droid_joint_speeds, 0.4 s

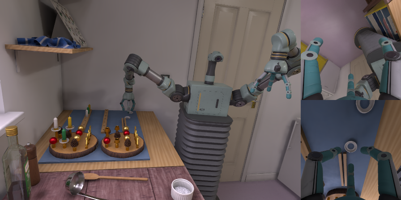R joints 153 52 59 120 52 63 -85, -106 -567 85, 0 0 -100, 31 95 0, 56, tips 0 -36 146, 31 18 147, -31 18 147. L joints 142 28 -103 82 -100 139 -88, 421 165 417, 0 0 -100, 0 -100 0, 142, tips 0 82 147, 71 -41 147, -71 -41 147. Torso joints 344. Base. Camera 1285 -412 568, -96 1 -27, -1 100 8

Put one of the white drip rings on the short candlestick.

[-0.01, 0.08, 0.07, 0.01, 0.13, -0.07, -0.05, 0.61, 0.000, 0.000, 0.000, 0.000, 0.000, 0.000, 0.000, 0.000, 0.000, 0.00, 0.00, 0.00, 0.00, 0.00, 0.00, 0.00, 0.00, 0.000, 0.000, 0.000, 0.000, 0.000, 0.000, 0.000, 0.000, 0.000, 0.000, 0.000, 0.000, 0.000]
